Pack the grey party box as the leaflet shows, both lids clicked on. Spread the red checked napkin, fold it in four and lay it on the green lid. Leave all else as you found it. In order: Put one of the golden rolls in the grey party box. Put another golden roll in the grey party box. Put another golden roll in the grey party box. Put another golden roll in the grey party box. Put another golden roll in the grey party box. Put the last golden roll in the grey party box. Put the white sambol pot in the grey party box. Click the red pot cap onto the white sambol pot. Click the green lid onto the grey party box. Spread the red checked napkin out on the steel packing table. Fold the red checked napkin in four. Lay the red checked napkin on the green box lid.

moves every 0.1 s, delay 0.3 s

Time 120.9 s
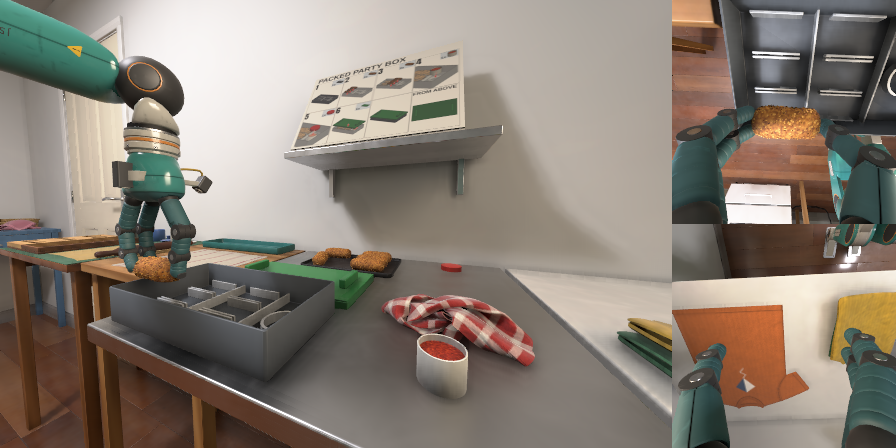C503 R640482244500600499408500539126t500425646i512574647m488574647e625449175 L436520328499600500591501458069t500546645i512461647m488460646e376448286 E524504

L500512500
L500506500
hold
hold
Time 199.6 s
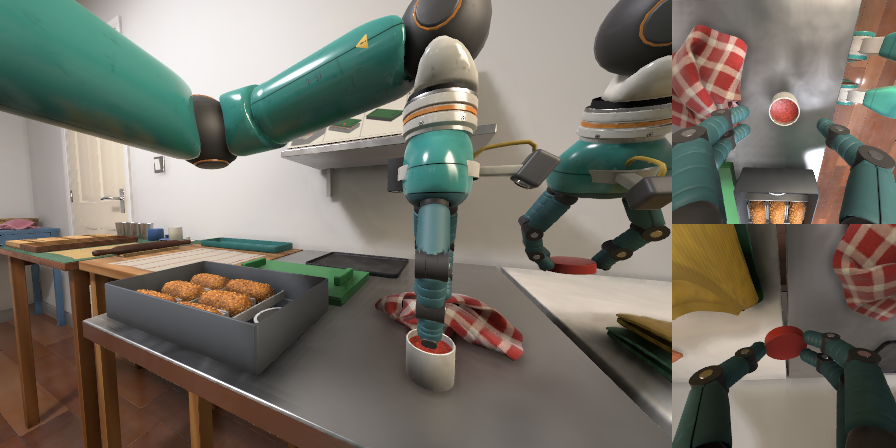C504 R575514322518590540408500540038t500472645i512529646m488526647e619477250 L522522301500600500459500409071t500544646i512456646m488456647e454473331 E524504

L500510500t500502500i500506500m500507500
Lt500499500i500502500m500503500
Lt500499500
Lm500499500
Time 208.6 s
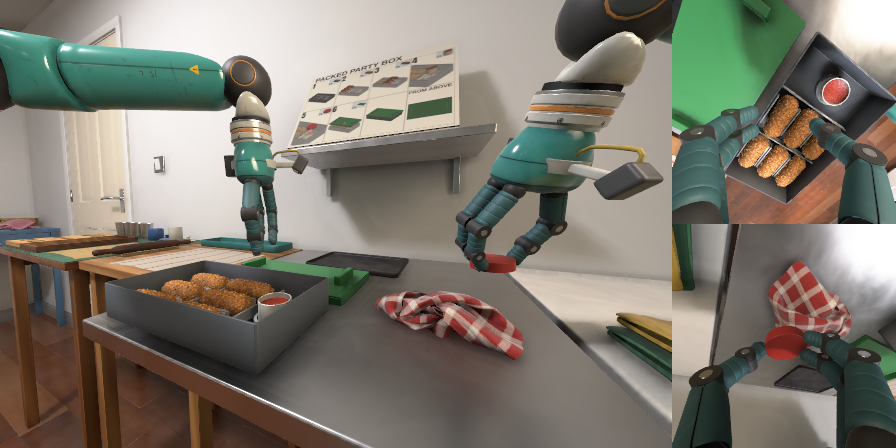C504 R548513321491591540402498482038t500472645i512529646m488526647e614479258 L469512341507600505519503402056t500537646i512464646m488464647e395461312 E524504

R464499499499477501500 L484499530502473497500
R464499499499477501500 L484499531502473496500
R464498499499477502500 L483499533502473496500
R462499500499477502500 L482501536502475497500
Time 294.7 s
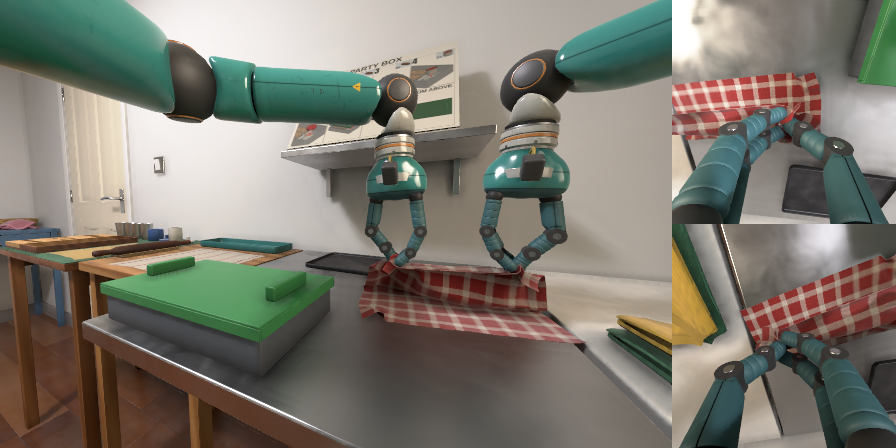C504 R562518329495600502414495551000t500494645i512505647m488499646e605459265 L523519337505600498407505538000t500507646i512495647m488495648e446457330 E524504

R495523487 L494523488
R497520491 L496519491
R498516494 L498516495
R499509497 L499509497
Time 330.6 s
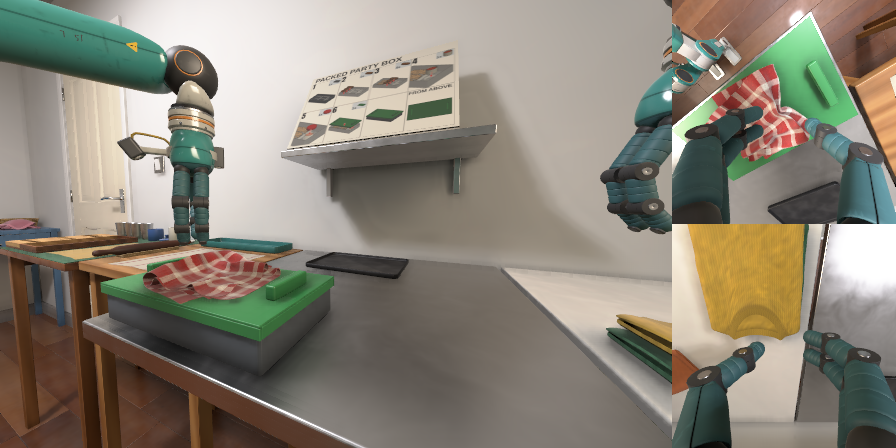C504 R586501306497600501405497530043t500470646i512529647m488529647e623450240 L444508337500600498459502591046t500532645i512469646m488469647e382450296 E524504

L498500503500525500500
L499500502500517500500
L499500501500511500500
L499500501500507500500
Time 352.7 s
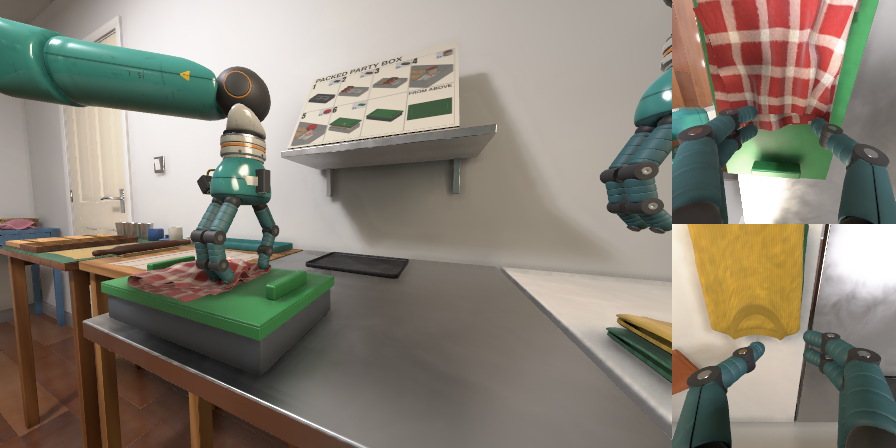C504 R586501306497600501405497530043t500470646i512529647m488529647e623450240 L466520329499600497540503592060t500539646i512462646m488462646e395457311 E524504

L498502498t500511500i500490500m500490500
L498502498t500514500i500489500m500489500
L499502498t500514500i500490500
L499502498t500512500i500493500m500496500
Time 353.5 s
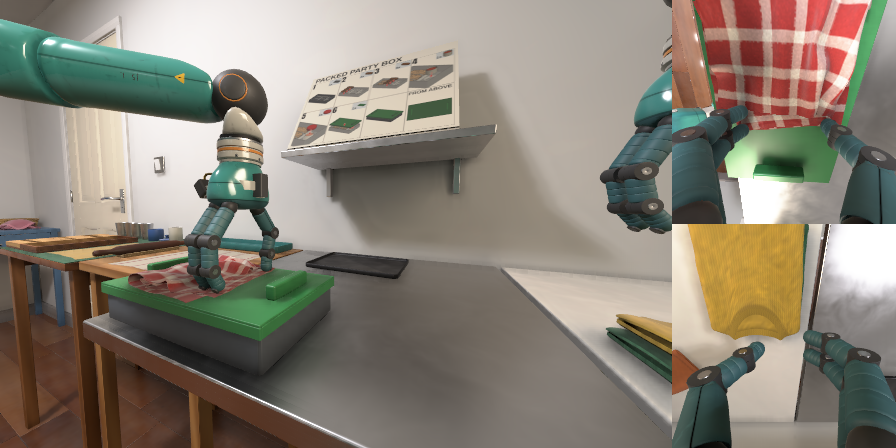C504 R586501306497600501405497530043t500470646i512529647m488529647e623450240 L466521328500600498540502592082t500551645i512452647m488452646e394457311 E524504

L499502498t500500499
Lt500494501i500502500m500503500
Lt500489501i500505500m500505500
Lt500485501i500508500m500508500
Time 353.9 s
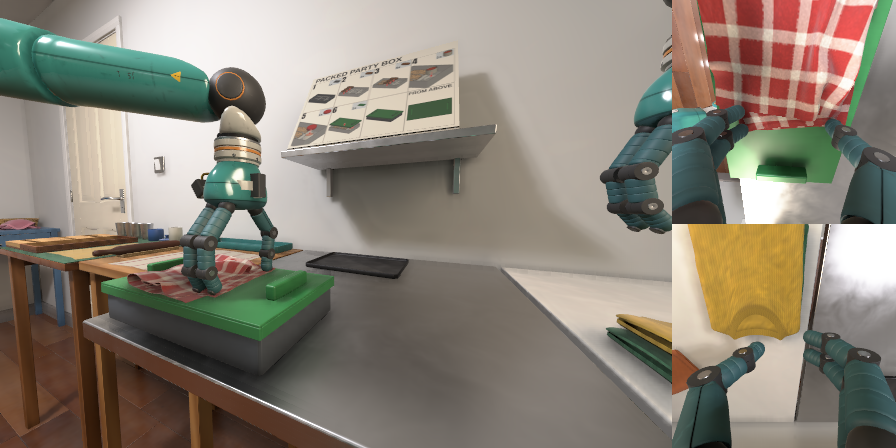C504 R586501306497600501405497530043t500470646i512529647m488529647e623450240 L465521327500600498540502592088t500555645i512449647m488452646e393457310 E524504

L499500499t500486500i500508500m500507500
L498495499t500490500i500505500
L498486499t500495500m500502500
L498473501t500496500i500504500m500504500
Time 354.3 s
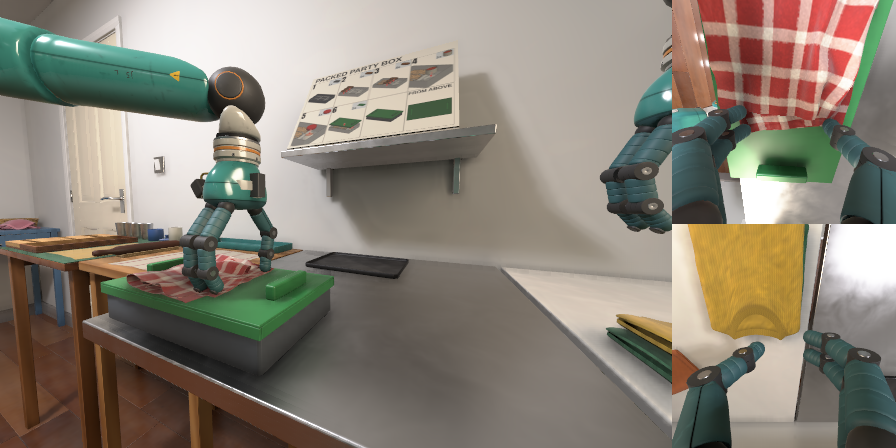C504 R586501306497600501405497530043t500470646i512529647m488529647e623450240 L465521327500600499540501592079t500550645i512452646m488456646e393457310 E524504

L495464503t500508500i500495500m500492500
L487461506i500494500m500491500
L479461508
L476464510t500504500
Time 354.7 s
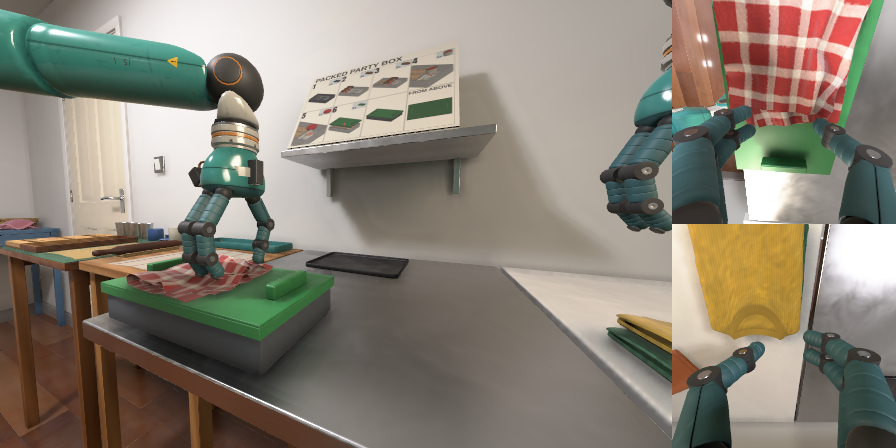C504 R586501306497600501405497530043t500470646i512529647m488529647e623450240 L465515327500600498540502592065t500541645i512457646m488460646e393455309 E524504

L477468510
L482476508
L487484505
L493492503
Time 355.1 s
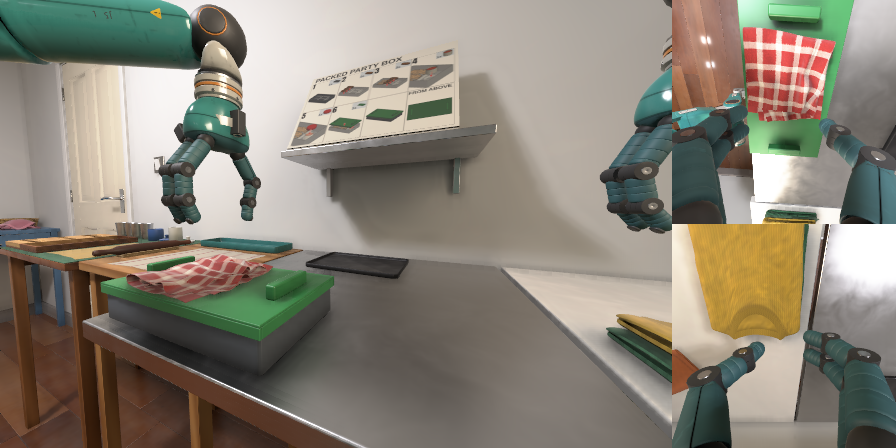C504 R586501306497600501405497530043t500470646i512529647m488529647e623450240 L457499330500600498540502592079t500549645i512452647m488452647e389451304 E524504

hold
hold
hold
hold
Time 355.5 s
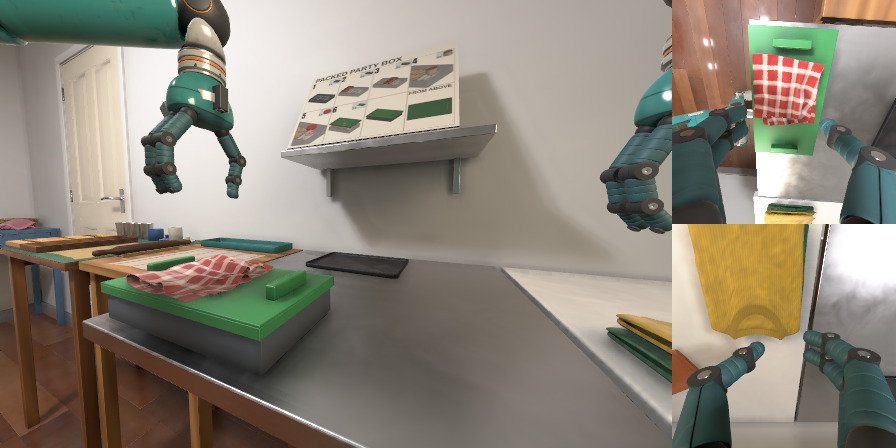C504 R586501306497600501405497530043t500470646i512529647m488529647e623450240 L451491333499600498539502592080t500549645i512452646m488452646e387449301 E524504

L505506499
L512512499501500499500
L520519498502500499500
L525525497503500499500
L530530497503500499500e514505516
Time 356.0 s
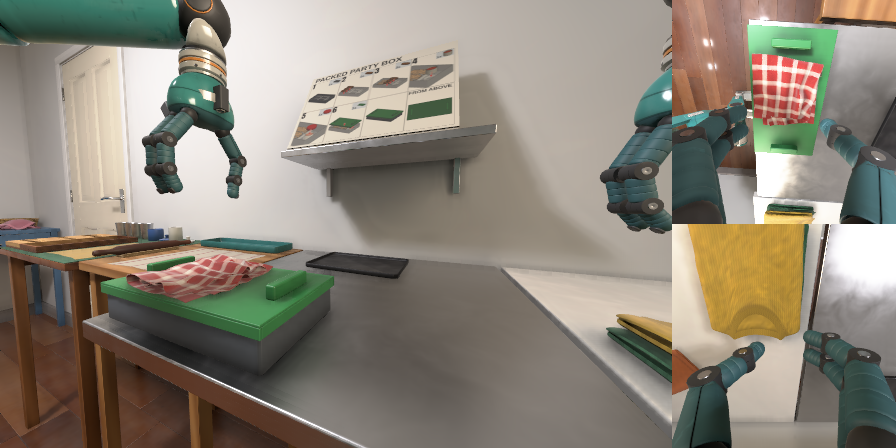C504 R586501306497600501405497530043t500470646i512529647m488529647e623450240 L452492333499600498539502592080t500549645i512452646m488452646e387449301 E524504

L531532497503500499500e517507518
L527531498503500498500
L521531498502500498500
L512526499
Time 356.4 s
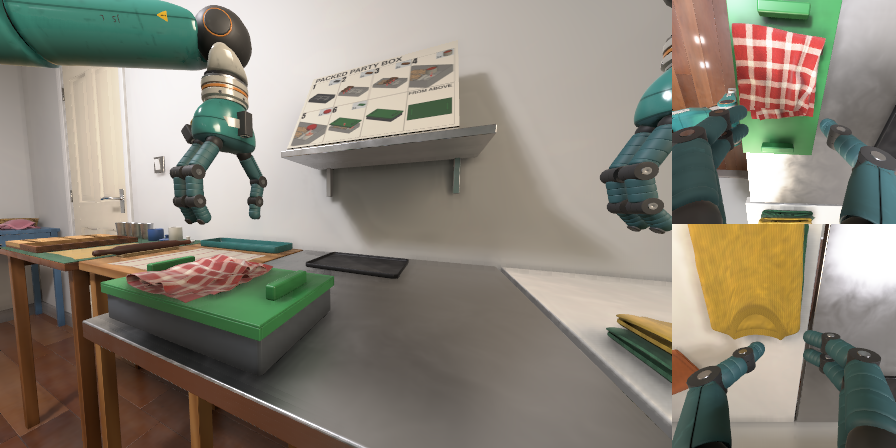C504 R586501306497600501405497530043t500470646i512529647m488529647e623450240 L462502332501600501540499592081t500549645i512452646m488452646e392452307 E524504

L504522499501500500500
L501518500
L500515500
L500509500
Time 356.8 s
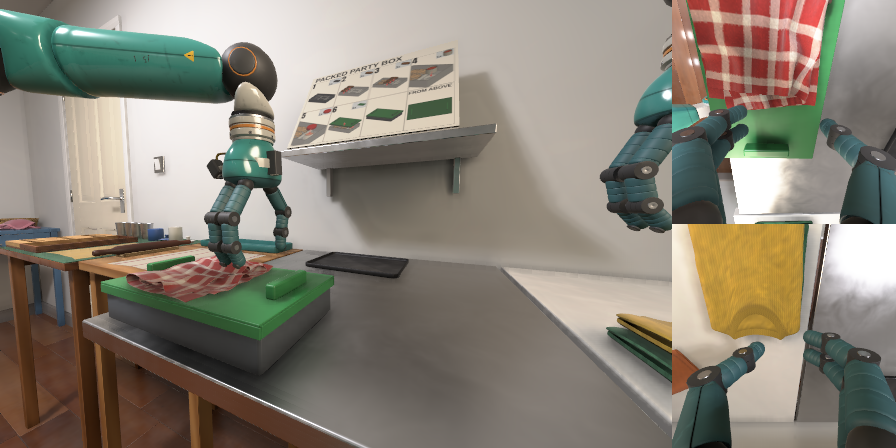C504 R586501306497600501405497530043t500470646i512529647m488529647e623450240 L471515331502600504540495592081t500549645i512452646m488452646e397456313 E524504

hold
L498503496
L496502493i500499501
L495502490
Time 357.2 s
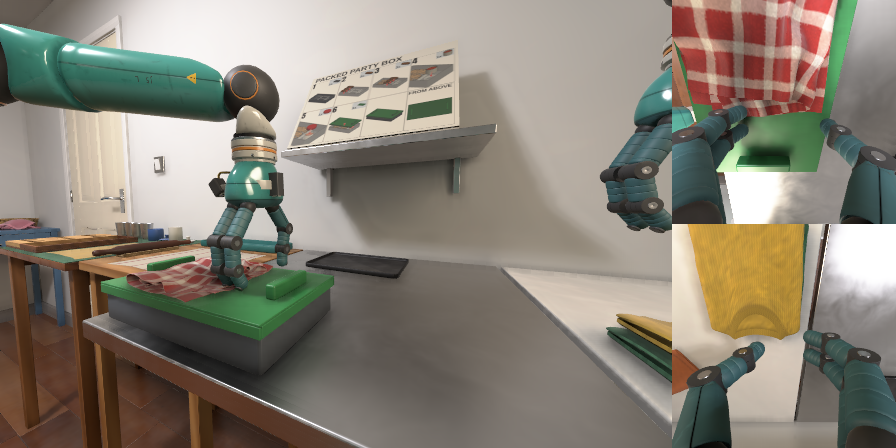C504 R586501306497600501405497530043t500470646i512529647m488529647e623450240 L472520331502600505540495592080t500549645i512452646m488452646e397458314 E524504

L495502489i500495501
L495502489i500493501
L495502491i500492501
L497502494i500491501
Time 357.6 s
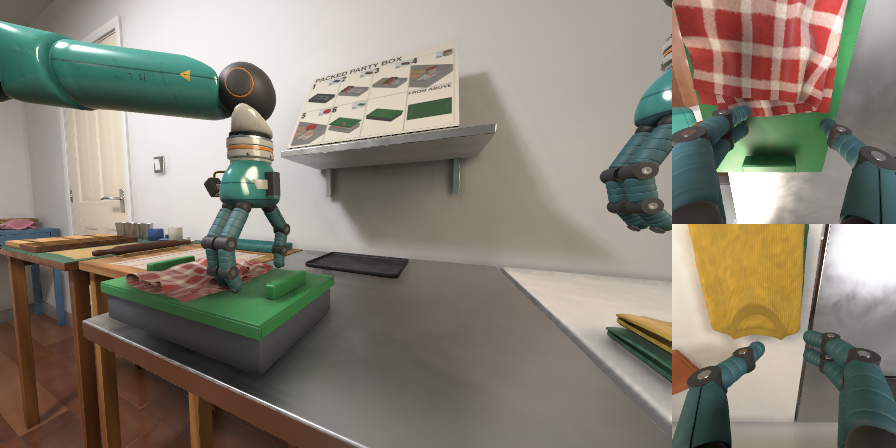C504 R586501306497600501405497530043t500470646i512529647m488529647e623450240 L471520329502600505540495592078t500549645i512456646m488452646e396458313 E524504

L498501497i500491500
L499494499i500490500
L498484500
L496470502i500499500
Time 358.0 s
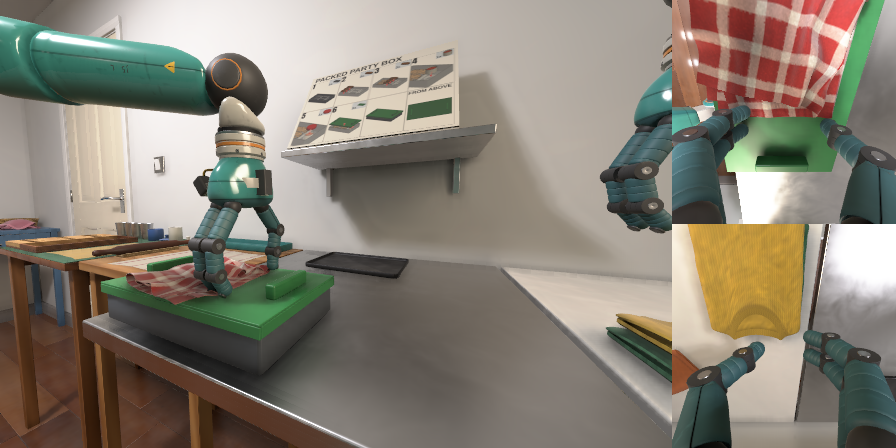C504 R586501306497600501405497530043t500470646i512529647m488529647e623450240 L469520326502600505540495592079t500550645i512455647m488452646e394457311 E524504

L491460503499500500500i500504500
L482458508i500505500
L474460512498500501500
L470463513497500501500
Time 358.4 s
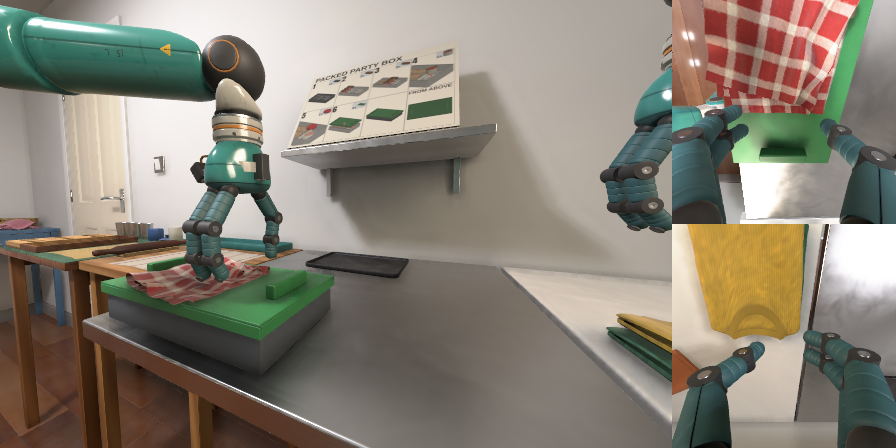C504 R586501306497600501405497530043t500470646i512529647m488529647e623450240 L468514326502600505540495592083t500549645i512446647m488452646e393455310 E524504

L471467512497500501500
L478475510
L485483507499500501500
L492492503
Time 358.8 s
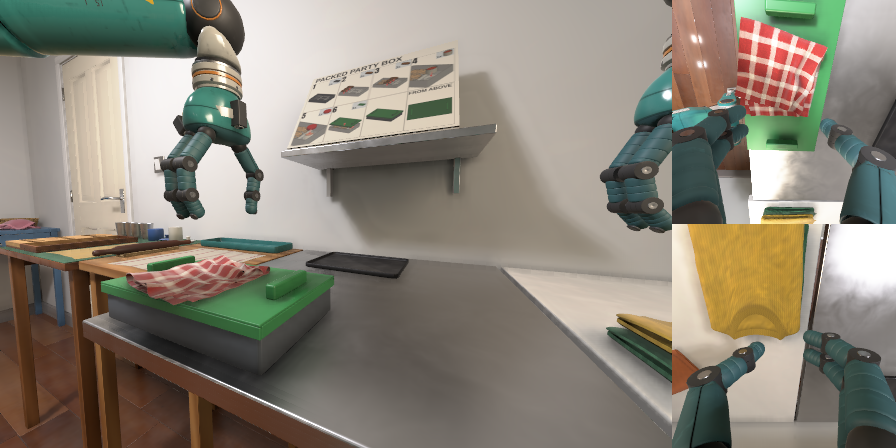C504 R586501306497600501405497530043t500470646i512529647m488529647e623450240 L458496330501600502540498592081t500549645i512451647m488452646e388450303 E524504

hold
L500500500
hold
hold
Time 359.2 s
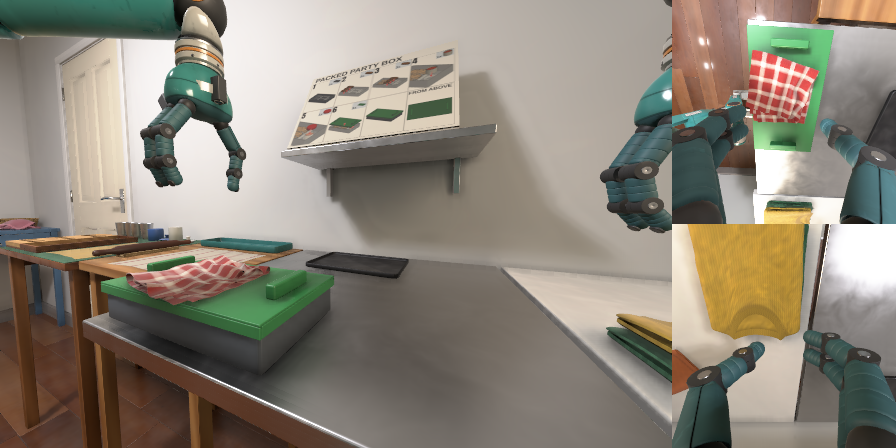C504 R586501306497600501405497530043t500470646i512529647m488529647e623450240 L451488333501600500540500592081t500549645i512451647m488452646e386449300 E524504

hold
hold
hold
hold
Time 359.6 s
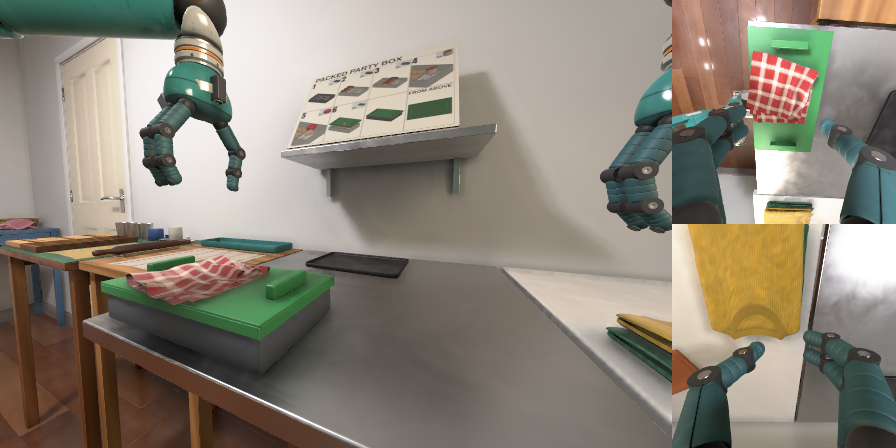C504 R586501306497600501405497530043t500470646i512529647m488529647e623450240 L451488333500600500540500592081t500549645i512451647m488452646e386449300 E524504

hold
hold
hold
hold
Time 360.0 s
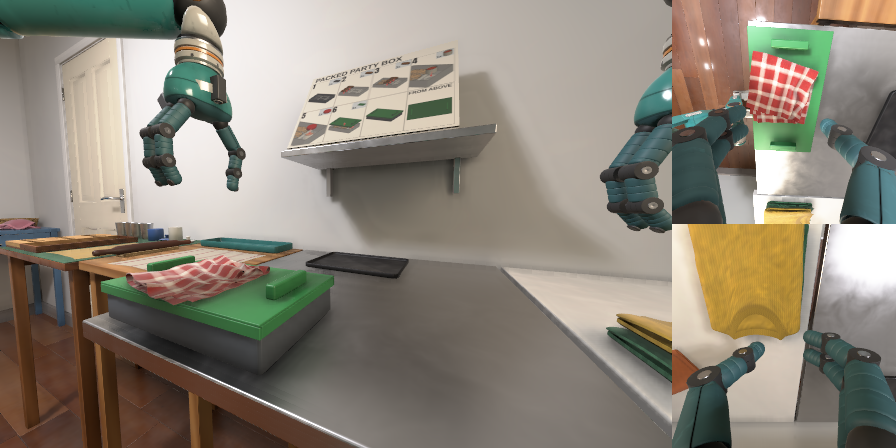C504 R586501306497600501405497530043t500470646i512529647m488529647e623450240 L451488333500600500540500592081t500549645i512451647m488452646e386449300 E524504

done
